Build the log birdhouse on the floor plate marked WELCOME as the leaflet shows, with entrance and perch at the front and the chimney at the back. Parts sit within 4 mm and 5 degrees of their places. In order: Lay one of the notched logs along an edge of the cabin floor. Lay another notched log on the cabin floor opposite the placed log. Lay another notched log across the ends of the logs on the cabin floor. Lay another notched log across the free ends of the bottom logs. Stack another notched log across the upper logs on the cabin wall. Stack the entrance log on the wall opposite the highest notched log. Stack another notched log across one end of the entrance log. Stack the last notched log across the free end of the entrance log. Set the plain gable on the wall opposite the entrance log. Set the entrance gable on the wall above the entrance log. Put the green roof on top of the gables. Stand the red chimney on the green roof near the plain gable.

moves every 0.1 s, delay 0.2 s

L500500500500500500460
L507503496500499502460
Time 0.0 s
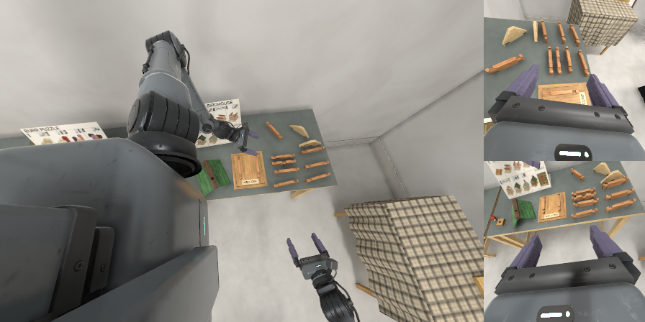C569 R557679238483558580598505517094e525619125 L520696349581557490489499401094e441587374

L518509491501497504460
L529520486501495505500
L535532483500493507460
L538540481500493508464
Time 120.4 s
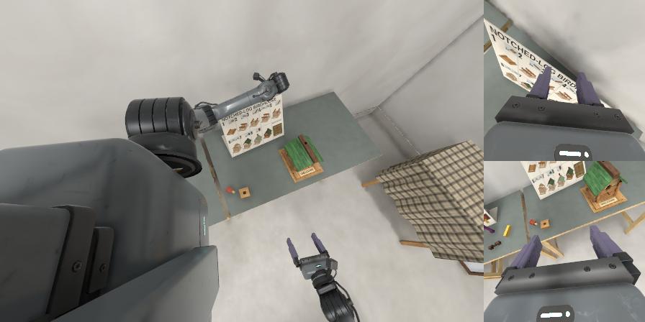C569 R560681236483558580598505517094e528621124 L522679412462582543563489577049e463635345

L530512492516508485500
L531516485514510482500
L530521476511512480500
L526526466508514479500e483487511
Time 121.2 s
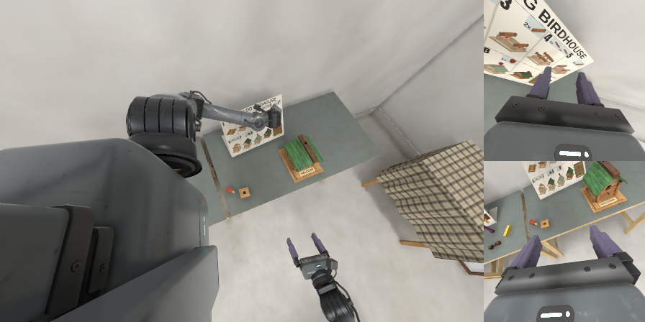C569 R560681236483558580598505517094e528621124 L545694397517566574559434545049e451626353

L470539424480514482500e484480511
L456535422476512485500e485478512
L444529422473510489500e487478512
L435520426471507493500e489477511
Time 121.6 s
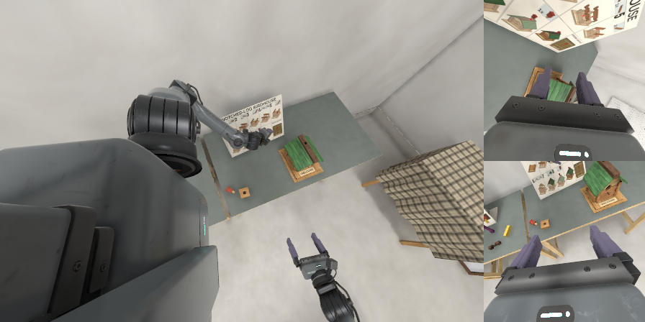C569 R560682236483558580598505517094e528621124 L537713362555568548546427550049e443616359

L429511432470504496500e491477511
L427502439470502498500e493478510
L429495447471500501500e495479509
L434489455474499503500e497481508
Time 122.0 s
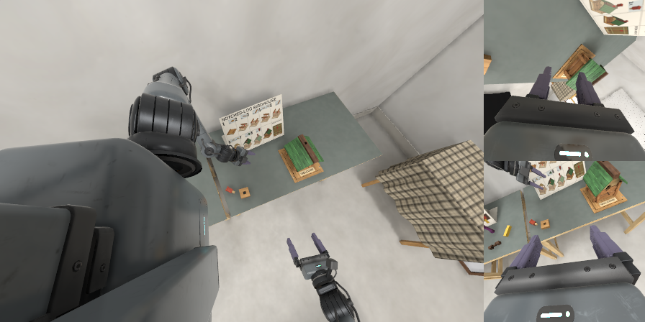C569 R560682236483558580598505517094e528621124 L507720331565575511545450574049e439607364

L441485463477498503500e498485506
L449484471480497504500e498486505
L459484478484498504500e499488504
L469487484488498503500e500491504
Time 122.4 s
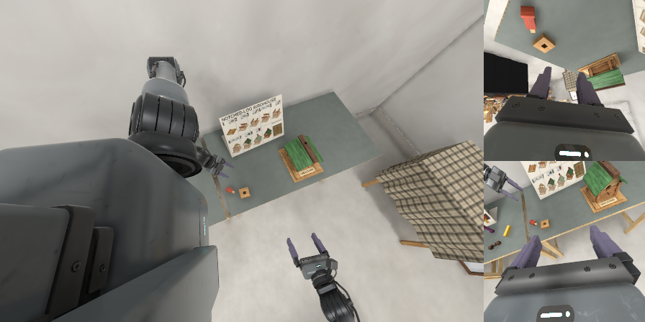C569 R560681236483558580598505517094e528621124 L479715312562577484544483588049e437599366

L479490489492498502500
L489495494496499501500
hold
hold
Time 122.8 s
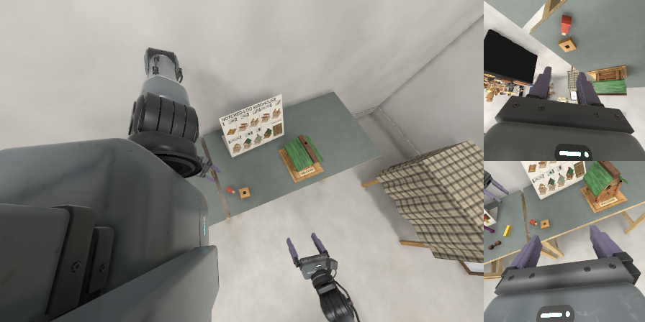C569 R560682236483558580598505517094e528621124 L468710306560576474542498591049e437597367

L501500500
hold
hold
L501500500
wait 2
L502511500499500500504
L504524499
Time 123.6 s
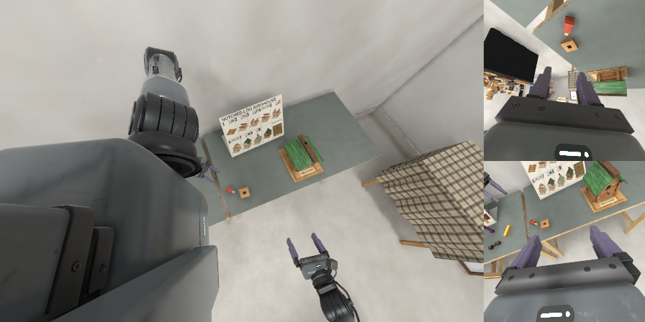C569 R560681236483558580598505517094e528621124 L467709306560576473542499591049e437597367

L505539497
L504550497
L504553498
L504549498
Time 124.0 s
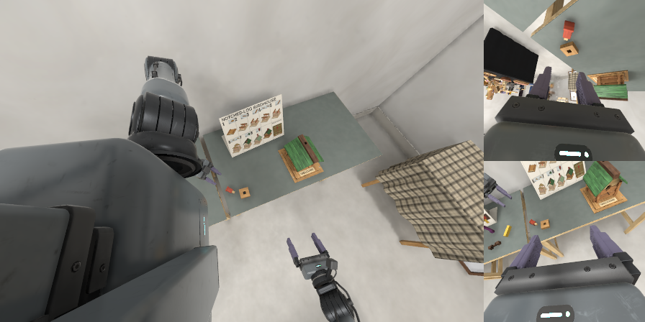C569 R560681236483558580598505517094e528621124 L468719305560575472542500591049e435604364

L503540499
L502529499
L500515500
L499504500500500501500
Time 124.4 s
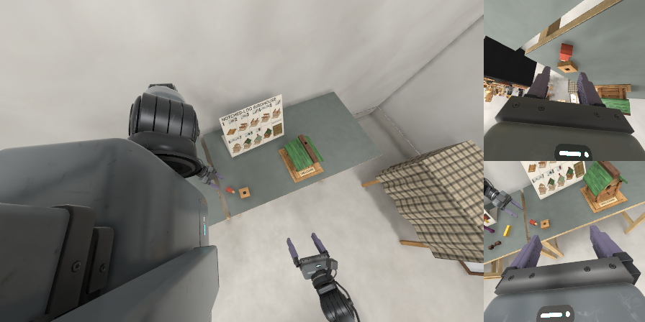C569 R560681236483558580598505517094e528621124 L470740304560575472542500591053e432619353

L500500501
hold
L501502500
L507511497500501500500
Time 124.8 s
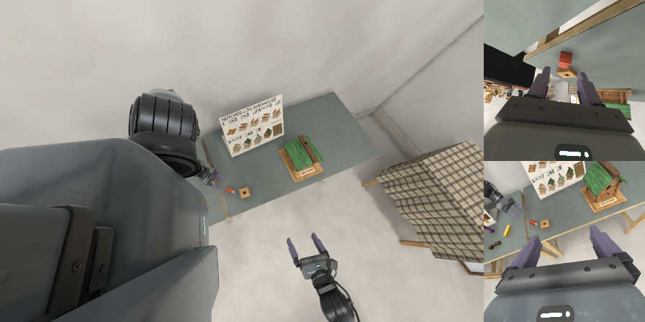C569 R560681236483558580598505517094e528621124 L470744304559576472542501591053e432621350

L515521494501502500500
L519526491501502500500
L518527491
L515522493
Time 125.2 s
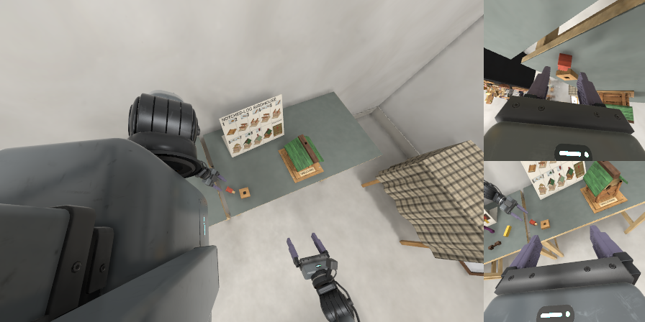C569 R560681236483558580598505517094e528621124 L474749303559576472543500590053e434625348

L511516495
L505508498
hold
L500500500
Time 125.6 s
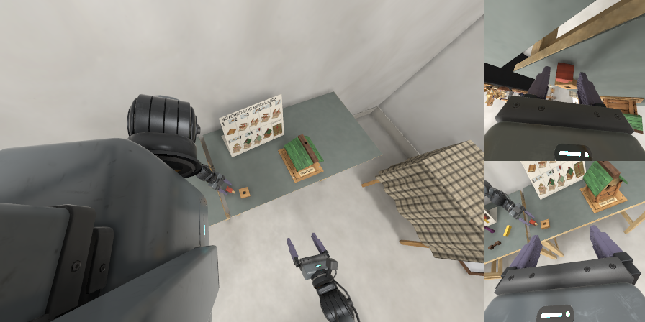C569 R560681236483558580598505517094e528621124 L480759300559576472544500590053e437633340

hold
L500500500500500500460
L500500500500500500460
L500500500500500500460
Le504500502
hold
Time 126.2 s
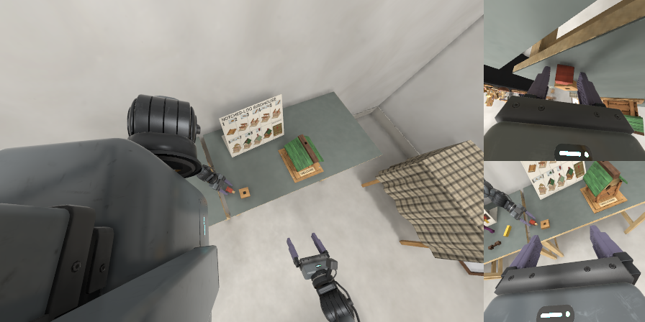C569 R560681236483558580598505517094e528621124 L481759300559576472544500590053e437633340

hold
hold
hold
L500500500500500500460
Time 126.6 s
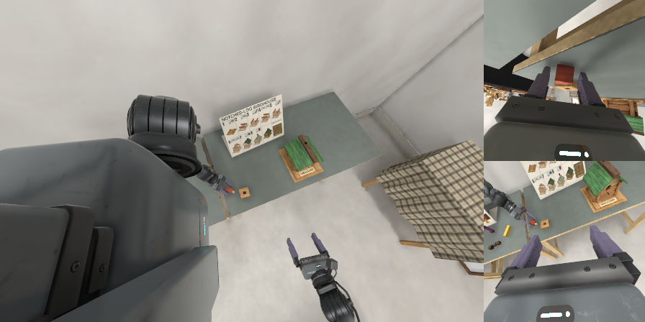C569 R560681236483558580598505517094e528621124 L481759300559576472544500590052e438633340

L500500500500500500468
hold
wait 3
L503489501501502501500
L508477504502506503500
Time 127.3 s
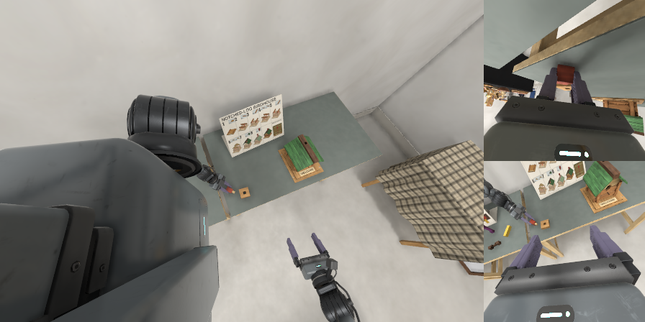C569 R560681236483558580598505517094e528621124 L481759300559576472544500590029e438633340

L519471512504512507500
L529469516505518510500
L534471518507521511500
L534475519509523511500
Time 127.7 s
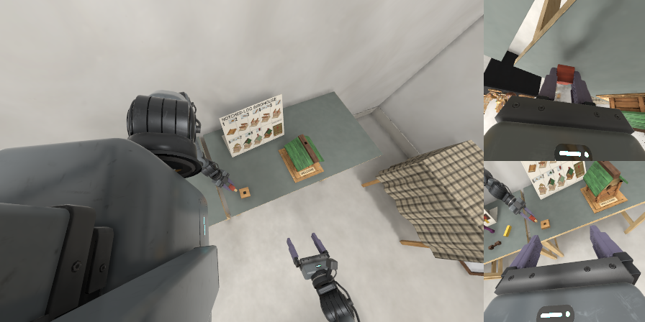C569 R560681236483558580598505517094e528621124 L486749303549581469555499584029e442626351

L535478520511523511500
L536479521512523510500
L536481522512523509500
L537482523513523508500
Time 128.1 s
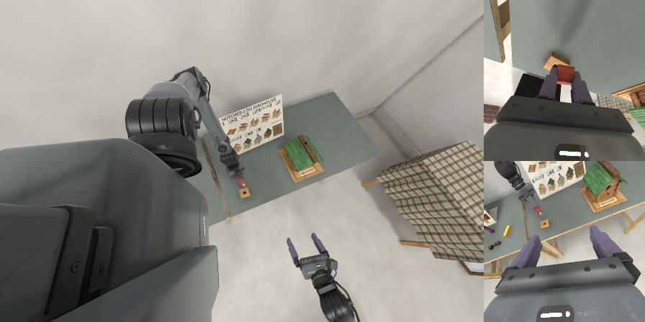C569 R560681236483558580598505517094e528621124 L501739311524592469580499561029e457612365

L538482524514522507500
L538483523514522505500
L539483523514523504500
L540484524515522503500
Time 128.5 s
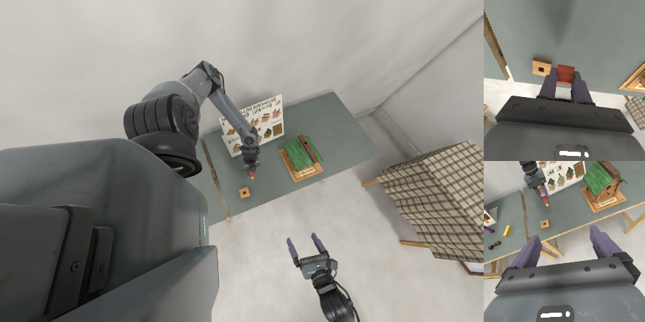C569 R560681236483558580598505517094e528621124 L519730323504599486597499526029e472609366

L541484524515522502500
L540485523515522500500e531501492
L541485523515523499500
L541485524515523497500
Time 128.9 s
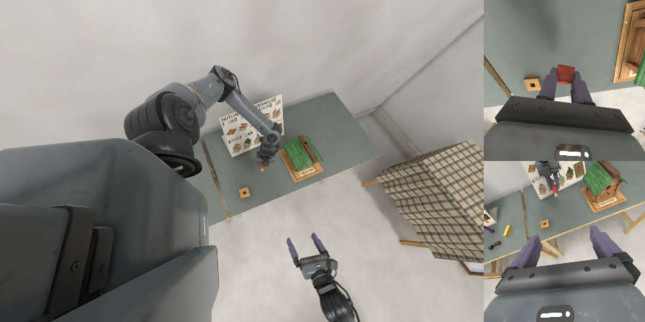C569 R560681236483558580598505517094e528621124 L534723332500600504600500496029e482611364

L542485523515522496500
L542485523515522495500
L543486521513522493500
L543486521513522492500
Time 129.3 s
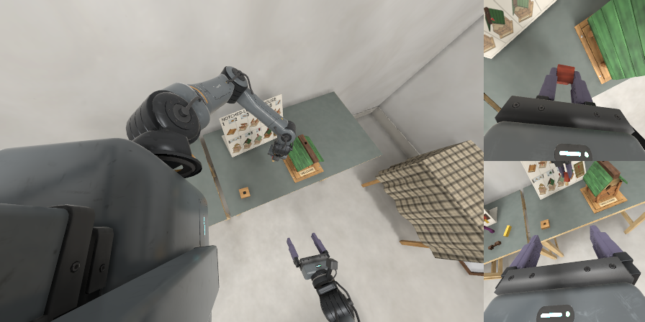C569 R560681236483558580598505517094e528621124 L553716342510596525593501462029e492610361

L543486522512522491500
L543486521511523490500
L543487521510523489500
L543488519509522488500
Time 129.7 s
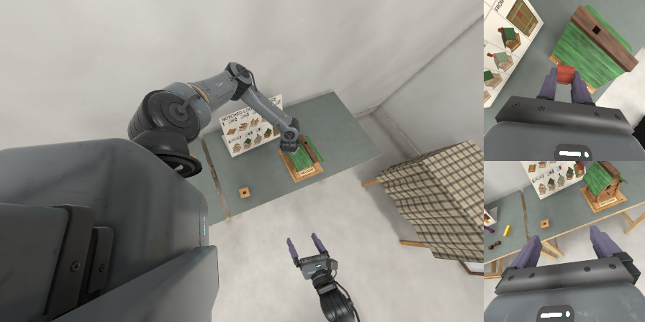C569 R560681236483558580598505517094e528621124 L574710353535586536572501430029e495605362

L541490517508521488500e504492502
L538493515507520488500
L531497512505516490500
L521502508503512492500
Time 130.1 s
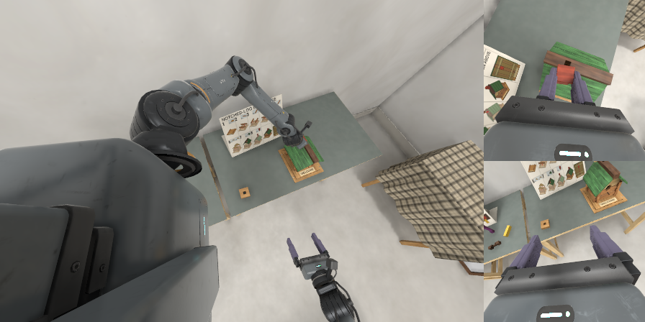C569 R560681236483558580598505517094e528621124 L592705360559574532546501411029e497602363

L510502504
hold
hold
L500501499
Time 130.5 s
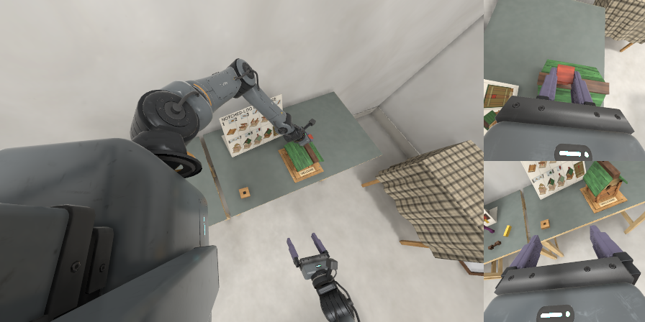C569 R560681236483558580598505517094e528621124 L598706363567569527537501407029e498604362

hold
L501502499499501499500
L501504500498501499500
L500506500498500499500
L500506500498500499500
